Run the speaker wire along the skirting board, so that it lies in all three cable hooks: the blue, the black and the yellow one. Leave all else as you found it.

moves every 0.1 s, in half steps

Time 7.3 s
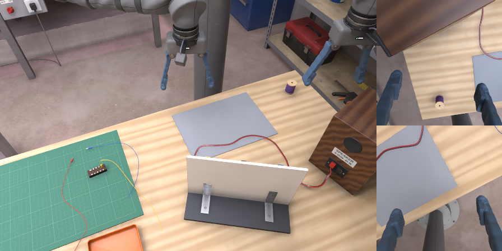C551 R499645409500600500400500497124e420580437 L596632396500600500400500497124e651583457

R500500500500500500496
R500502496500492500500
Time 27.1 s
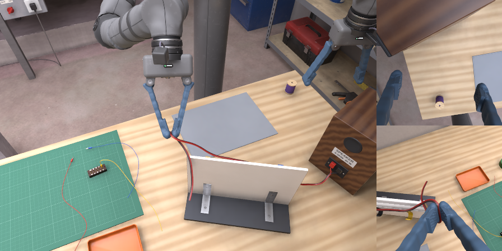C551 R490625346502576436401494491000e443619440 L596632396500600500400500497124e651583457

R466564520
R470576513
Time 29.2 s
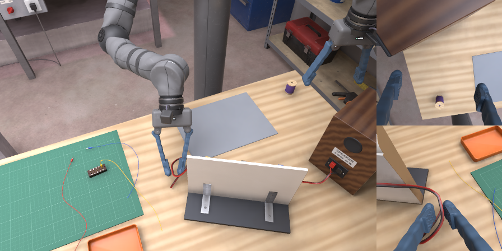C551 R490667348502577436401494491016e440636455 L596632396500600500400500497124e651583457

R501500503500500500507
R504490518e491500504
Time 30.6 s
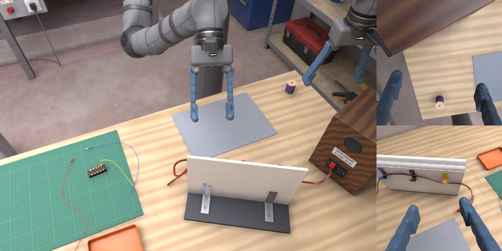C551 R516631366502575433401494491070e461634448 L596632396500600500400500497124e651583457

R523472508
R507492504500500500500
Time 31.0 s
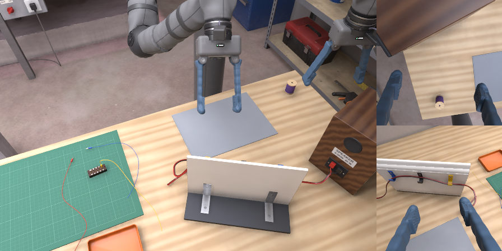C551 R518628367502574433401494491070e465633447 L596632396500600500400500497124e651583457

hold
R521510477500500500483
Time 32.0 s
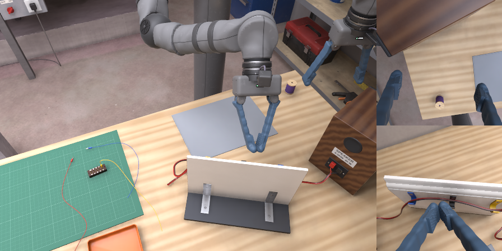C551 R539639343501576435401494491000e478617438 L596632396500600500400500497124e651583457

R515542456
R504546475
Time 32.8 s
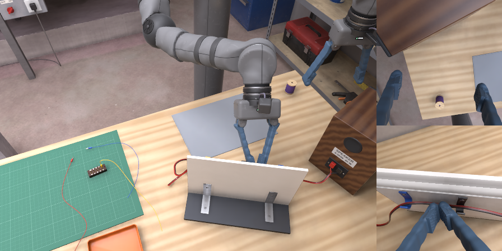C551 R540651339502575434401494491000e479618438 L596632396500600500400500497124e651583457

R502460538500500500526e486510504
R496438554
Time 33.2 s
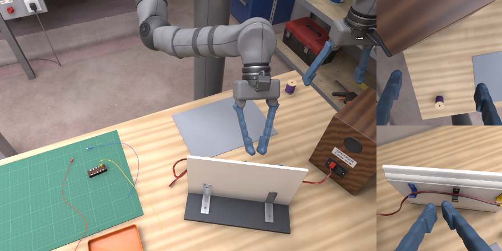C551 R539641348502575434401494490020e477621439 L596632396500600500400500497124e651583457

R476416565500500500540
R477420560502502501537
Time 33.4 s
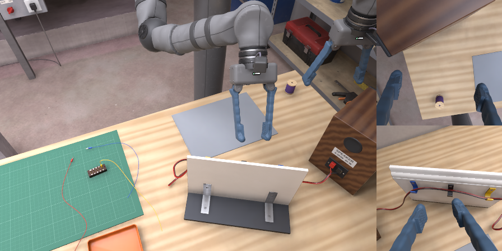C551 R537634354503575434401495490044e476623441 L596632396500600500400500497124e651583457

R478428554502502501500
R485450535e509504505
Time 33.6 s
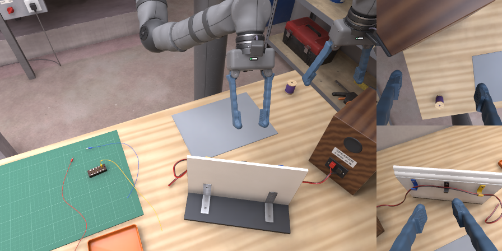C551 R536628358503575434401495490053e476624442 L596632396500600500400500497124e651583457

R492474519e504500500
hold
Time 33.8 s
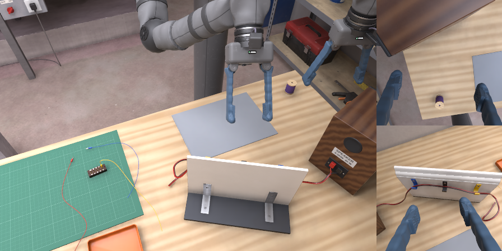C551 R535627359502575434401495490070e477624442 L596632396500600500400500497124e651583457

R499496502
hold
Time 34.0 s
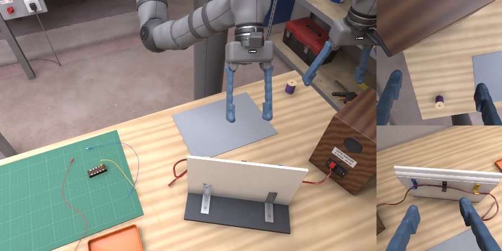C551 R535626359502575434401494491070e477624442 L596632396500600500400500497124e651583457

hold
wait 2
R484518482500500500475
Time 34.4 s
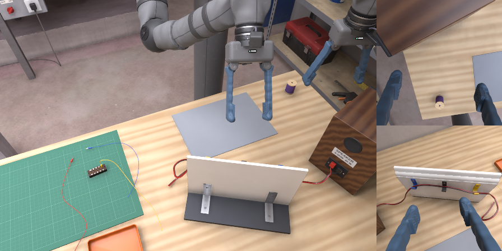C551 R535626359502575434401494491070e477624442 L596632396500600500400500497124e651583457

R468536462500500500460
R452552442500500500460
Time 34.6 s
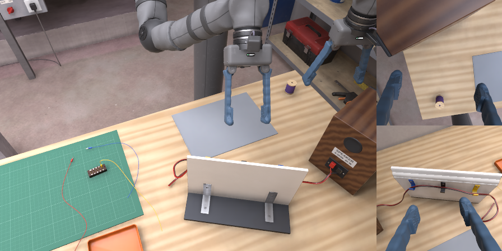C551 R533629357502576434401494491070e475624441 L596632396500600500400500497124e651583457

R448558436500500500460
R452558438500500500460
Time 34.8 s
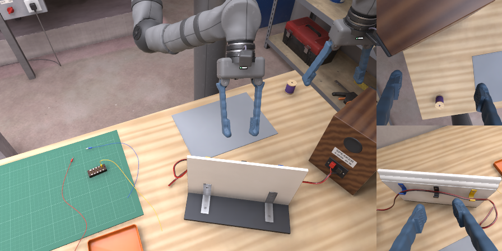C551 R529634352501576435401494491032e471623440 L596632396500600500400500497124e651583457

R458556443498500499467
R473550453
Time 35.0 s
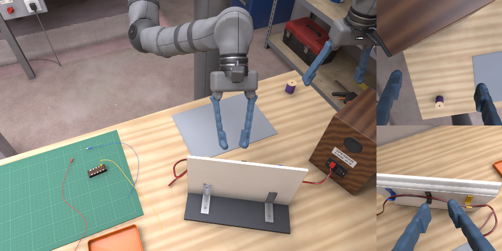C551 R525638347501576435401494491030e468623440 L596632396500600500400500497124e651583457

R483546464
R494546478
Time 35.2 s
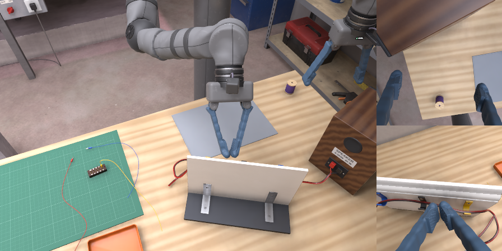C551 R524642343501576434401494491000e466623440 L596632396500600500400500497124e651583457

R497550489500498500500
R499550497
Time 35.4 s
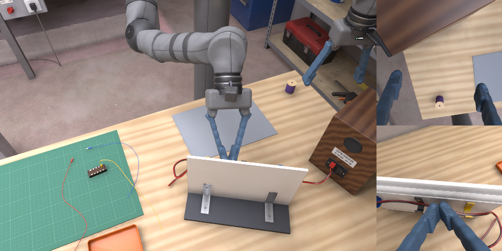C551 R523646342502576434401494491000e466624440 L596632396500600500400500497124e651583457

R500542500e490508506
R500528500
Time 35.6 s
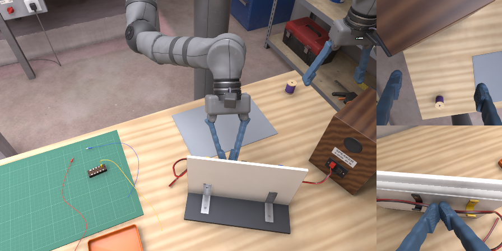C551 R523650342502576435401494490000e465624441 L596632396500600500400500497124e651583457

R501510503500500500510
R504484518500500500507
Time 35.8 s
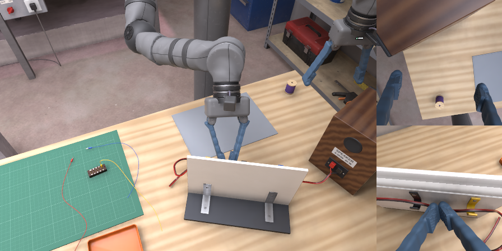C551 R523652342502575434401494491000e465625441 L596632396500600500400500497124e651583457

R510460537500500500526
R515436552
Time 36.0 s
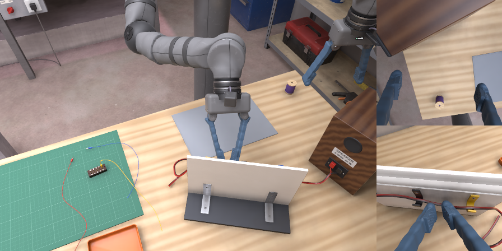C551 R524649344502575434401494490010e464625442 L596632396500600500400500497124e651583457

R520420556500500500540
R523410558500500500540
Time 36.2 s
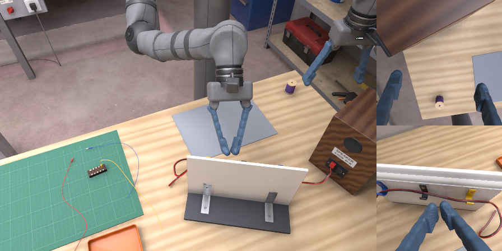C551 R525643349502575434401494490004e465626442 L596632396500600500400500497124e651583457

R524408556500502500540e536494497
R523412554500502500540
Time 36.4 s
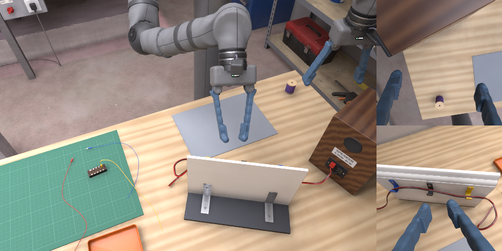C551 R527635354502575434401495490041e468626442 L596632396500600500400500497124e651583457

R523422546502500501528
R515446531502500501500
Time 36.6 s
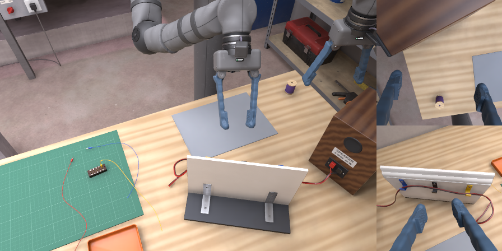C551 R529629358502575434401495490044e471626442 L596632396500600500400500497124e651583457

hold
hold
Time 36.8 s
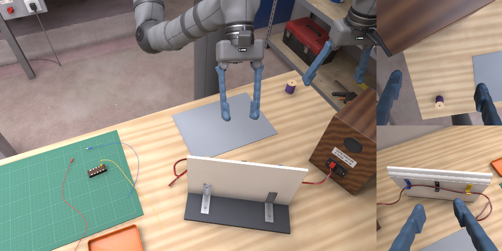C551 R530625360502575434401495490060e473625442 L596632396500600500400500497124e651583457

hold
hold
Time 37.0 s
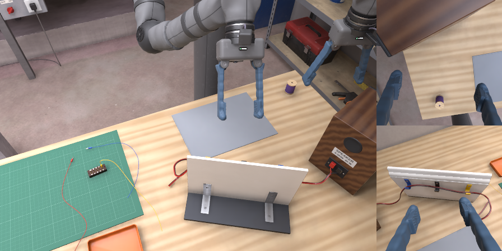C551 R530625360502576435401494490069e474625442 L596632396500600500400500497124e651583457

hold
hold
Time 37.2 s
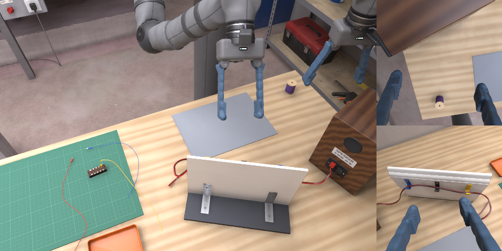C551 R530625360502576435401494490069e474625442 L596632396500600500400500497124e651583457

hold
hold
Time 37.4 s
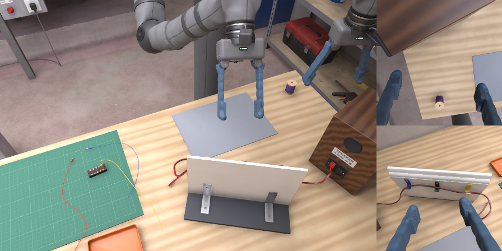C551 R530625360502576435401494490069e474625442 L596632396500600500400500497124e651583457

hold
hold
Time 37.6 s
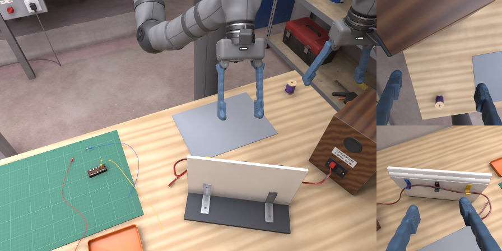C551 R530625360502576435401494490069e474625442 L596632396500600500400500497124e651583457

done
